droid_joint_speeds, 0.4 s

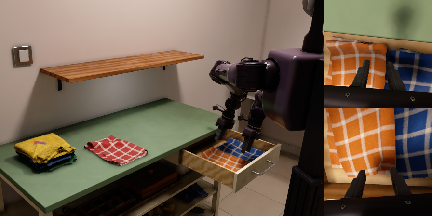R joints 75 21 -110 95 -54 -11 128, 393 4 756, -2 22 -98, 54 -82 -20, 46. L joints 81 -2 -122 51 -71 0 1, 552 84 757, 6 27 -96, 55 -81 -20, 31. Torso joints 728. Base. Camera -951 828 1492, 91 -25 -33, -25 -97 4

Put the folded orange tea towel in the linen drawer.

[0.21, -0.13, 0.12, 0.22, -0.38, -0.01, 0.41, 0.64, 0.30, 0.47, 0.21, 0.83, -0.08, -0.16, 0.25, 0.72, -0.003, 0.000, 0.000, 0.000]
